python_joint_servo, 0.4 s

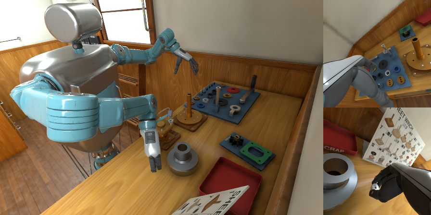R joints 110 25 -119 116 -105 98 -21, 443 -188 900, 0 1 -100, 36 -93 -1, 15, tips 15 30 124, 23 60 125, 5 61 125. L joints 35 66 -1 130 64 -95 37, 442 357 1041, 0 0 -100, -100 0 0, 96, tips 15 12 123, 21 -106 124, 4 -106 125. Torso joints 278. Base. Camera 630 -548 1397, -31 78 -54, 95 31 -9
right.servo_j([1.922, 0.443, -2.077, 2.025, -1.825, 1.711, -0.363])
right.gripper.move(0.015)
right.move_thumb(0.015, 0.030, 0.124)
right.move_index(0.023, 0.060, 0.125)
right.move_middle(0.005, 0.061, 0.125)
left.servo_j([0.619, 1.161, -0.025, 2.265, 1.123, -1.666, 0.639])
left.gripper.move(0.096)
left.move_thumb(0.015, 0.012, 0.123)
left.move_index(0.021, -0.106, 0.124)
left.move_middle(0.004, -0.106, 0.125)
torso.move(0.278)
base.move(0.000, 0.000, 0.000)

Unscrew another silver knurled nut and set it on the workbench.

right.servo_j([1.817, 0.434, -2.088, 1.863, -1.755, 1.722, -0.195])
right.gripper.move(0.000)
right.move_thumb(0.019, 0.062, 0.111)
right.move_index(0.020, 0.043, 0.118)
right.move_middle(0.005, 0.045, 0.117)
left.servo_j([0.613, 1.161, -0.023, 2.265, 1.122, -1.664, 0.638])
